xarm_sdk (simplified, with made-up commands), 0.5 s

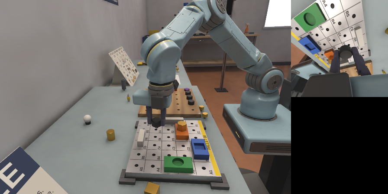R 508 371 95, 0 -1 -100, 98 -20 0, 28. Base. Camera 489 820 359, 13 -92 -38, -99 -12 -5
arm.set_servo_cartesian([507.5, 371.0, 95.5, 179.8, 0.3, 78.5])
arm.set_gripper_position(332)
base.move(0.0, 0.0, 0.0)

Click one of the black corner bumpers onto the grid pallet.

arm.set_servo_cartesian([555.5, 453.8, 55.4, 179.5, 0.0, 104.9])
arm.set_gripper_position(218)
base.move(0.0, -0.1, 0.0)
